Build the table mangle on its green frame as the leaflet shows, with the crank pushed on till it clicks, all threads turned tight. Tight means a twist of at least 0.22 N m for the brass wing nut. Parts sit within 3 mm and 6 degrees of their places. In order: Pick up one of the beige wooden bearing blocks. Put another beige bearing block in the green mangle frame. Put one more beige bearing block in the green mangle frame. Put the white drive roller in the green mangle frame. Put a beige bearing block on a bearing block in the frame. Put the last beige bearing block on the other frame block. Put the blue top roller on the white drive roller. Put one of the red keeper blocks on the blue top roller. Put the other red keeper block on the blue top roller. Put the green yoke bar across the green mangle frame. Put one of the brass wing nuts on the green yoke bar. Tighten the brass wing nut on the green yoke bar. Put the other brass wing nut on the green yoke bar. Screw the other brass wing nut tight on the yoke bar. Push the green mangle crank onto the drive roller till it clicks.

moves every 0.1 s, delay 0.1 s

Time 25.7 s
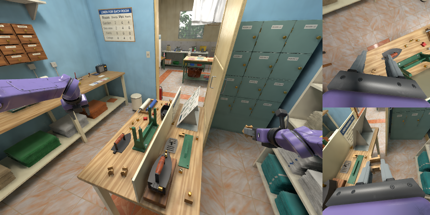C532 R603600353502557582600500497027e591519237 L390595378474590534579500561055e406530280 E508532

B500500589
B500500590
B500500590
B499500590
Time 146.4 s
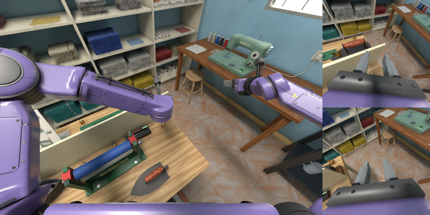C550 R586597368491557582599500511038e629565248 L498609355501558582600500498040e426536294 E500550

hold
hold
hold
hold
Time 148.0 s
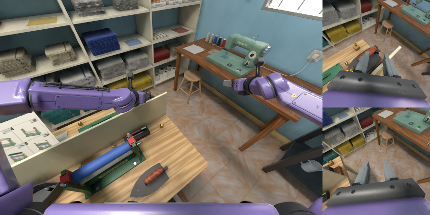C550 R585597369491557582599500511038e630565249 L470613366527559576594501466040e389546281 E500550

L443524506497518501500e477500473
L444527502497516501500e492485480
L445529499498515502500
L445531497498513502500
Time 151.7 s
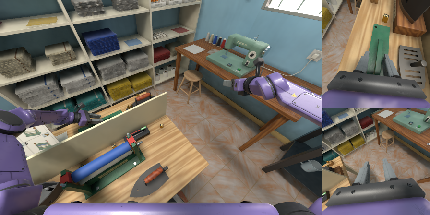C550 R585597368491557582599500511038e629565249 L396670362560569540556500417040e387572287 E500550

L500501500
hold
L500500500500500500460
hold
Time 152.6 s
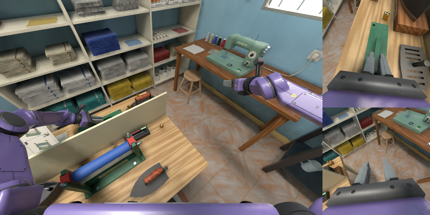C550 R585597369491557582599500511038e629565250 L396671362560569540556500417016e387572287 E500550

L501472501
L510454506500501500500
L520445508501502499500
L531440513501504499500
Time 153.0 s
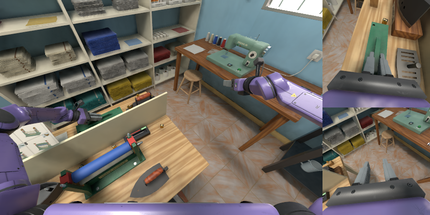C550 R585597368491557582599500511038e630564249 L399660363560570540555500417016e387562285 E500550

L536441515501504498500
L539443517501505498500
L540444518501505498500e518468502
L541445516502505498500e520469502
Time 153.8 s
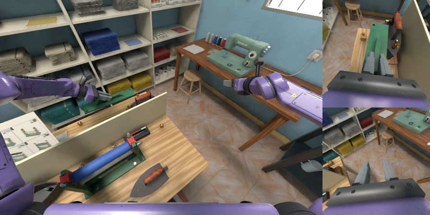C550 R585597368491557582599500511038e629565249 L427624372566567534546500411016e399539285 E500550

L559467493500505500500
L562472487500506500500
L562476483500507501500
L562480479500509501500
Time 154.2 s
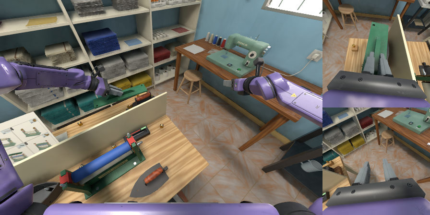C550 R585597368491557582599500511038e629564249 L448614369568567530540500408016e407530283 E500550

L560483477499510502500
L550488479499509502500
L537491483499507501500
L521495490
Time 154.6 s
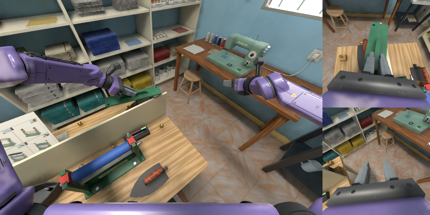C550 R585597368491557582599500511038e629564249 L466610362569570521530500405016e414525282 E500550

L509496495
hold
hold
hold
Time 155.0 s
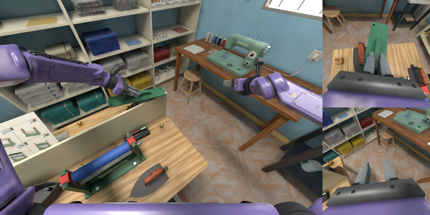C550 R585597368491557582599500511038e630565249 L468609361569569521529499404016e415524282 E500550

B499500501
B493500505
B482500513
B468500519
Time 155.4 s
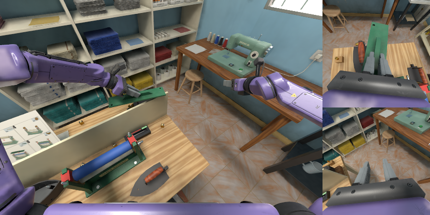C551 R585598368491557581599500511038e629564247 L468610361569570520529499404016e415524280 E500550

B455500522
R499495492 L498494492 B446500527
B439499535
R501499498 L500497497 B436499539
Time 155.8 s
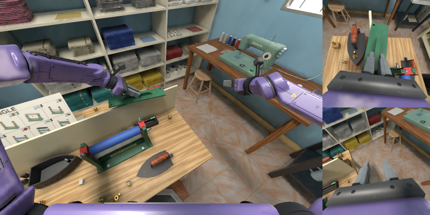C550 R585597369491557582599500511038e630565249 L468609361569569521529500404016e415524282 E500550

B436499540
R499500501 B439499538
B445500536
B454500531
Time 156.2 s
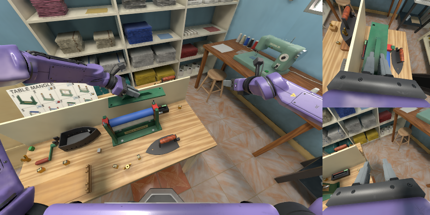C550 R585597369491557582599500511038e630564250 L468609361569569521529500404016e416524282 E500550

B465501524
R502502502 B478501516
R502503503 L502501504 B491501507
hold
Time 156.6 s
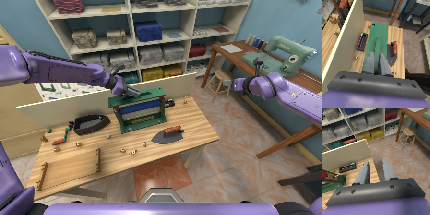C550 R585597369491557582599500511038e629565250 L468609361569569521529500404016e415524283 E500550

hold
hold
hold
hold
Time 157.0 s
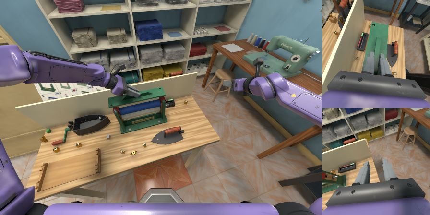C550 R585597368491557582599500511038e629565249 L468610361569569521529499404016e415524282 E500550

L500497498501500500500
L500498500
hold
hold
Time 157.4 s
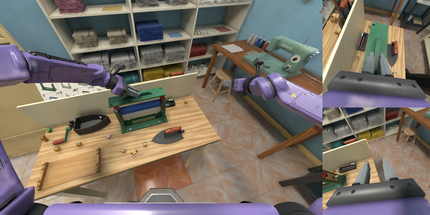C550 R585597368491557582599500511038e629565249 L468609361569569521529500404016e415524281 E500550

hold
L500498498 B500500500
L503503498
L506508497
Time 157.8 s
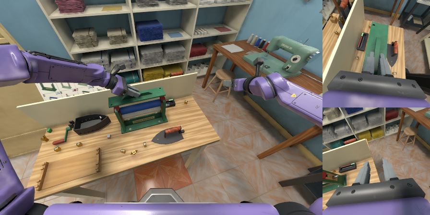C550 R585597368491557582599500511038e629565249 L469610361569569521529500404016e415524282 E500550

L506510497
L504509498
hold
hold
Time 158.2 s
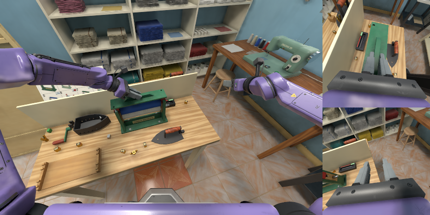C550 R585597368491557582599500511038e629565249 L470613361569570521529500404016e415526283 E500550

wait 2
L500499499
L500501499
L500503499500501499500
L500504499
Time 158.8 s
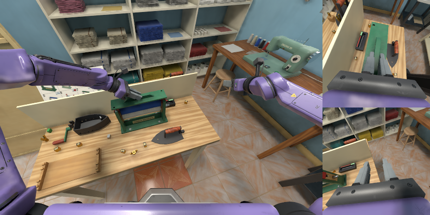C550 R585597368491557582599500511038e629565249 L470614361569569521529500404016e415526284 E500550

L499504499
L499505499
L500505499
L500506499
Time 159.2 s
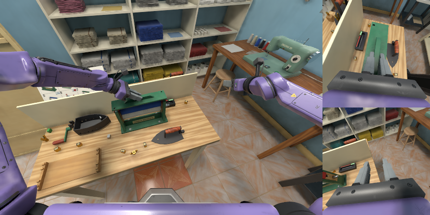C550 R585597368491557582599500511038e629565249 L470616361569569520528500404016e415528285 E500550

L500505499
L499505499
L499505499
L500505499
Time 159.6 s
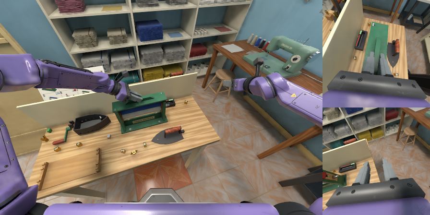C550 R585597368491557582599500511038e629565249 L470619361569569520528500404016e414529286 E500550

L500505499
hold
hold
hold
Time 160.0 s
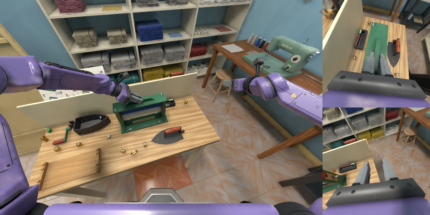C550 R585597368491557582599500511038e629565249 L470621361569569520528500404016e414530286 E500550

L500501499500500500511
hold
hold
hold
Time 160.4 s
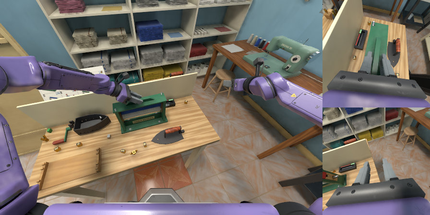C550 R585597369491557582599500511038e629565249 L470621361569569521528500404027e414530287 E500550

hold
hold
L493488498
L486476495500501500500
L482469492501505501500
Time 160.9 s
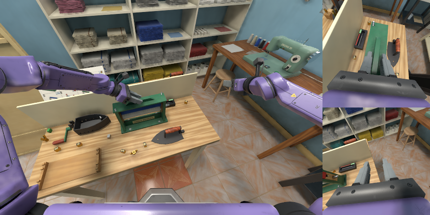C550 R585597368491557582599500511038e629565249 L468618360569569521528500404027e413528284 E500550

L484472488501511503503
L489482488501516504500
L494492488501520505500
L498499489501522506500
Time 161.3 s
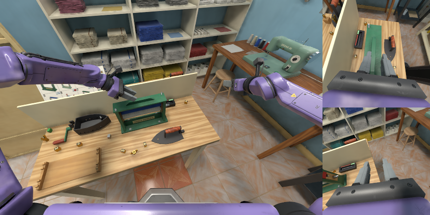C550 R585597369491557582599500511038e629565250 L464610356569572508509503400030e413525282 E500550

L499501489502522506500
L500501488502522506500
L499501487502522506503
L499501487502523506500
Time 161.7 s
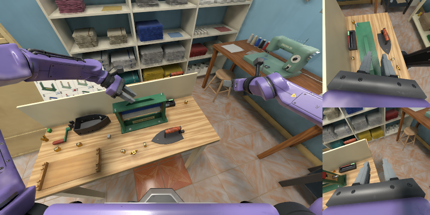C550 R585597369491557582599500511038e629565249 L463611352564576494486505401033e415526284 E500550

L498501488502523506500
L498502489502523506500
L498503489502522505500
L498503488502522505500
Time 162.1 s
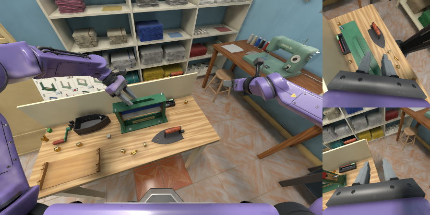C550 R585597368491557582599500511038e629565249 L463611348555581480459505409033e418527286 E500550

L498504488503522505503
L497505487503522505500
L497506487504522504500
L498507487504523503500
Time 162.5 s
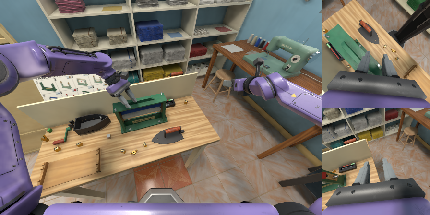C550 R585597369491557582599500511038e629565249 L462613344544585470437506423036e421528288 E500550

L498508487504523503500
L498510487504523503500
L497511487505522502500
L497512487505522502500
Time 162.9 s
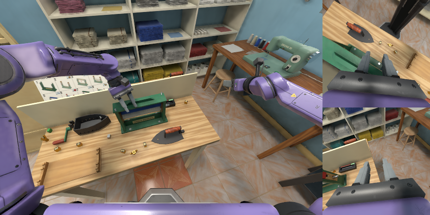C550 R585597368491557582599500511038e629565249 L461617339531588464416507446036e423528288 E500550

L497512487506522501500
L498513486506522501500
L498515486506522500500
L498516486506522500500
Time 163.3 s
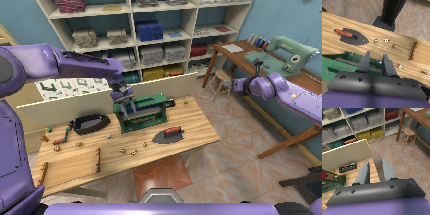C550 R585597369491557582599500511038e629565249 L460621335522591464406509467036e424527288 E500550

L498517486506522499500
L498518486506522499500
L499519486506522498500
L499519486507522498500
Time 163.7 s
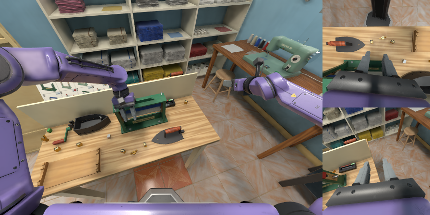C550 R585597369491557582599500511038e629565249 L460628330513593466401512497036e424527287 E500550

L499519486507522498500
L498519486507522498500
L499519486507522498500
L499519486507522498500
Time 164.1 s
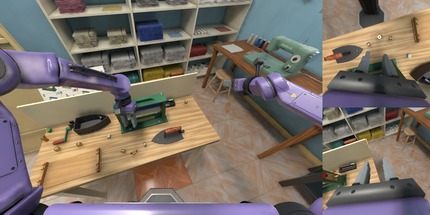C550 R585597369491557582599500511038e629565249 L459634325507595471403514521036e423526287 E500550

L499519486507522498500
L499519486506522498500
L499519486506522498500
L499519486506522498500
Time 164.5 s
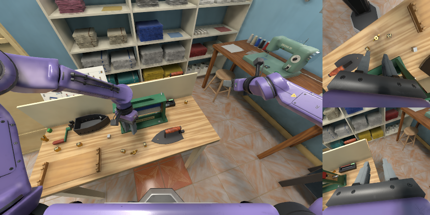C550 R585597369491557582599500511038e629565249 L459640321503597477413513547036e423526287 E500550

L499519486507522498500
L500519486507522498500
L500519486507522498500
L500519487507522498500
